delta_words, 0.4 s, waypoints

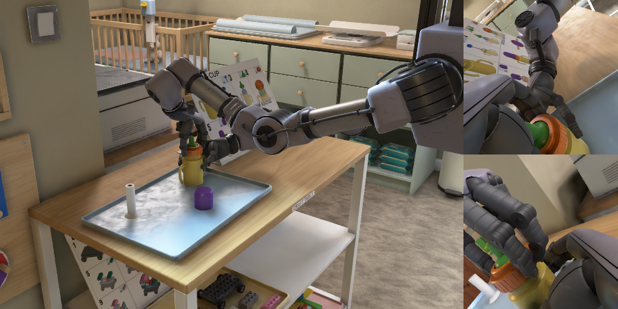R -107 569 1328, -36 28 -89, -93 0 37, 51, tips 15 15 124, 24 81 125, 5 81 125, -14 80 122, -34 75 110. L -108 517 1324, 0 100 -1, -51 -1 -86, 62, tips 15 -8 124, 24 -85 126, 5 -85 125, -12 -42 57, -28 -40 52. Base. Camera 631, 0 38 93, 100 -1 0

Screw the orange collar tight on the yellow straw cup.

R left 1 tipaway 0 close 15t503540488i498479496m500485497r500495499l500500500 L away 2 ccw 43 open 3t500501500i501498500m500499500r500502508l500502507 B500500500
